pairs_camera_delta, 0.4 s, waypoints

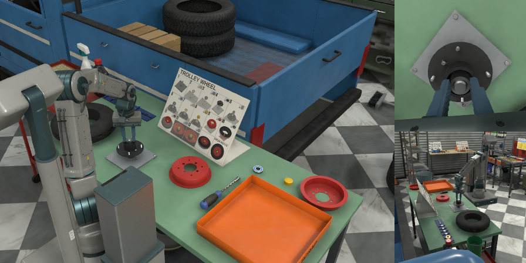R -284 29 1632, -1 83 56, -100 3 -7, 28. Base. Camera 1939, 1 -82 -57

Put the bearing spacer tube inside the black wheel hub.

position x=+0 y=+4 z=+3 rotation rx=+0.1 ry=+0.0 rz=+0.0 grip=-4 | base forward=+0 left=+0 turn_left=+0.0
